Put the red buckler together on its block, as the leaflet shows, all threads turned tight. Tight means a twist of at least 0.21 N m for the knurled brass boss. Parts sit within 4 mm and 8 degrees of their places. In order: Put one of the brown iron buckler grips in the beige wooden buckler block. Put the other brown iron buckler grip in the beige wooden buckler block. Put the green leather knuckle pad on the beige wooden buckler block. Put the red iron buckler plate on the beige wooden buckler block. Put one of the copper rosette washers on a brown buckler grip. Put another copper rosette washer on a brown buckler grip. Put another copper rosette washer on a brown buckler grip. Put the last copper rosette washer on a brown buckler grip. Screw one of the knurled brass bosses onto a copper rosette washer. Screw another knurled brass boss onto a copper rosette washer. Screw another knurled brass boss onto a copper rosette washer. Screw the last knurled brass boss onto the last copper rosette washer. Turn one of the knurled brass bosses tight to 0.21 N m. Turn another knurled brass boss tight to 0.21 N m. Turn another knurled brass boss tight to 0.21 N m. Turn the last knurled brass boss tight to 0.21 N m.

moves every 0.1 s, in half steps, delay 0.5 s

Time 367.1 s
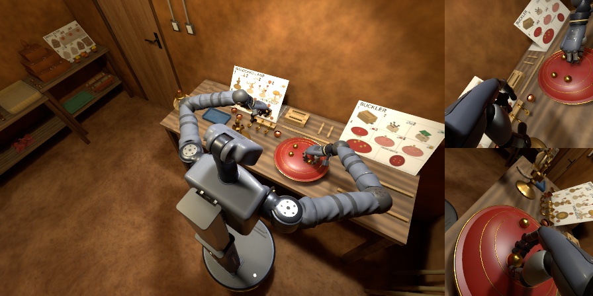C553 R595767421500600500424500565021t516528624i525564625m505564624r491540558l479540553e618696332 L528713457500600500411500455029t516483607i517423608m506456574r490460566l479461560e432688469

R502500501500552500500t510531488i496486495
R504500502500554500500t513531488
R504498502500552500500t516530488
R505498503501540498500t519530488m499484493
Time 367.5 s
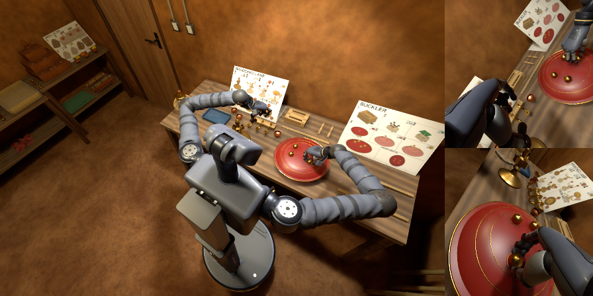C553 R595767420500600500446501584020t511529624i525563625m507565625r490541556l478541552e618693328 L528712457500600500411500455029t516483607i517423608m506456574r490460566l479461560e432688469

R507498503501528498500t521531488
R498500499499492502500
Rt519531488i496484494m500488495
hold
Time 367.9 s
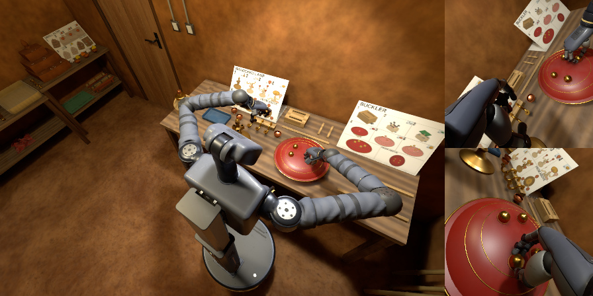C553 R594767420500600500481500598018t504530623i525561624m506566625r490543556l478542551e618686327 L528713457500600500411500455029t516483607i517423608m506456574r490460566l479461560e431688469

hold
hold
R490502498498514499500t518531487i498482494m499488495
R488500497498528499500
